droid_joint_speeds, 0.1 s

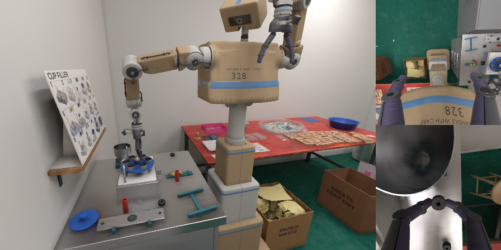R joints -26 85 -93 91 29 -5 -83, -100 -575 927, 0 0 -100, -99 17 0, 23, tips 0 -20 146, 0 20 146. L joints 160 -13 -118 81 -44 73 -71, 283 -16 1440, 0 0 -100, 0 -100 0, 126, tips 0 75 146, 0 -74 147. Torso joints 740. Base. Camera 941 -549 1409, -92 24 -30, 25 97 0

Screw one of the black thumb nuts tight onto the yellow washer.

[0.24, 0.64, 0.30, 0.66, -0.50, -0.07, -0.57, 0.94, 0.000, 0.000, 0.000, 0.000, 0.000, 0.000, 0.00, 0.00, 0.00, 0.01, 0.00, 0.00, 0.00, 0.00, 0.000, 0.000, 0.000, 0.000, 0.000, 0.000, 0.000, 0.000, 0.000, 0.00]
